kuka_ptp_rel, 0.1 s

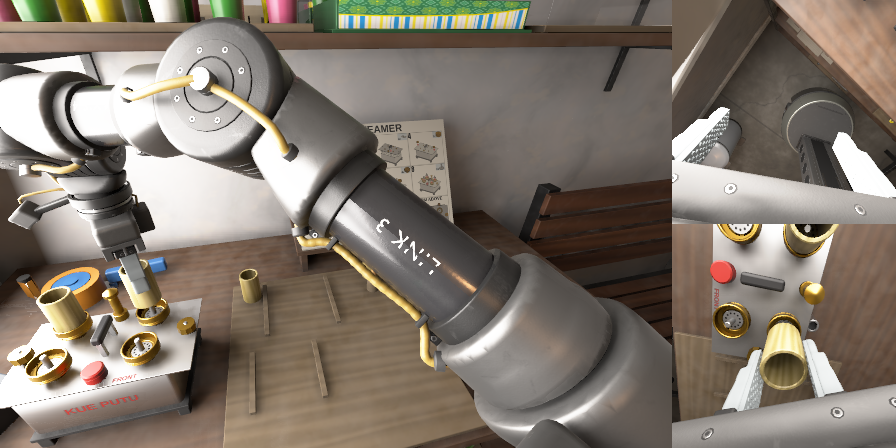R joints 123 -15 -132 52 -69 56 -119, 609 -4 214, 0 0 -100, 100 7 0, 40. L joints -9 135 30 126 -72 44 155, 361 396 281, 0 0 -100, 10 -99 0, 110. Torso joints 602. Base. Head -34 32. Camera 124 -50 541, 70 -48 -52, -56 -83 0

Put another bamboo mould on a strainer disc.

R: PTP_REL {A1 -0.39, A2 0.35, A3 0.70, A4 0.63, A5 0.05, A6 -1.04, A7 0.45}
R: GRIP(30.3)
